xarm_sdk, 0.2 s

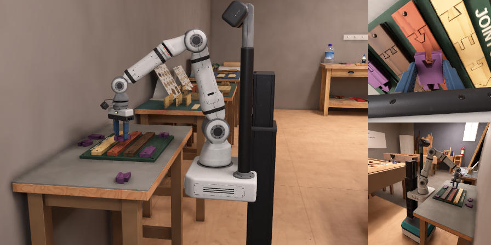R 461 121 79, 1 0 -100, 90 -43 1, 43. Base. Camera -129 1768 505, 18 -96 -21, -98 -18 0
arm.set_servo_cartesian([461.5, 121.3, 79.4, 179.5, -0.2, 64.5])
arm.set_gripper_position(333)
base.move(0.0, 0.0, 0.0)

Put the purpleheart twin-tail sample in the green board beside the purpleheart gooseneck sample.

arm.set_servo_cartesian([397.8, 108.1, 76.2, 180.0, 0.1, 77.0])
arm.set_gripper_position(264)
